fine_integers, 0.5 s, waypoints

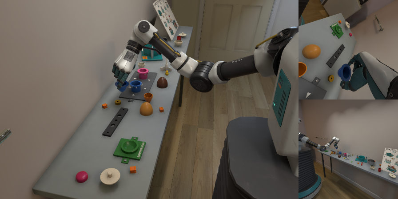R 589 -326 920, 38 0 -93, 1 100 0, 37, tips 14 10 124, 15 80 125, 6 44 69, -9 41 61, -21 40 56. Base. Camera 284 498 1403, 19 -82 -55, -98 -22 0
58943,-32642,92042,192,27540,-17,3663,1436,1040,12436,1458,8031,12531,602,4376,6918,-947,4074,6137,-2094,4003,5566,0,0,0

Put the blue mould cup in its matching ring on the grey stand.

56984,-44131,90692,138,27531,-29,2235,1515,1362,12427,1482,7677,12519,599,4374,6975,-954,4087,6105,-2059,4001,5620,4,-9,0
